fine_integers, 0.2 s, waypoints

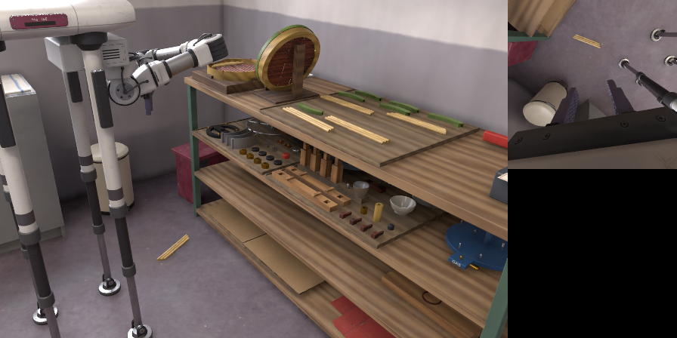R 442 285 764, -1 0 -100, -52 -85 0, 50. Base. Camera -242 -1430 1365, 53 72 -44, 81 -58 2
44187,28452,76365,30237,-8480,-133,4978,0,0,0

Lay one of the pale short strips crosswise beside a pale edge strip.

44187,28450,74423,30237,-8483,-137,4978,1,0,0
